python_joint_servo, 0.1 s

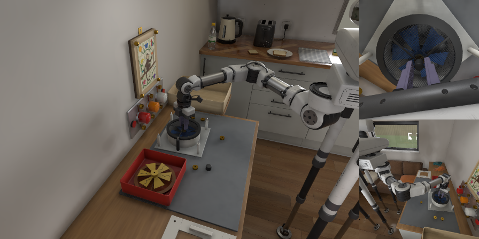R joints 45 97 -93 89 -83 87 -14, 803 1 94, 1 0 -100, -85 52 -1, 23. Torso joints 588. Base. Camera 487 916 798, 29 -77 -57, -94 -34 0
arm.servo_j([0.777, 1.695, -1.624, 1.558, -1.450, 1.514, -0.251])
arm.gripper.move(0.023)
torso.move(0.588)
base.move(0.000, 0.000, 0.000)

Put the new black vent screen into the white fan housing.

arm.servo_j([0.776, 1.696, -1.625, 1.558, -1.450, 1.515, -0.250])
arm.gripper.move(0.035)
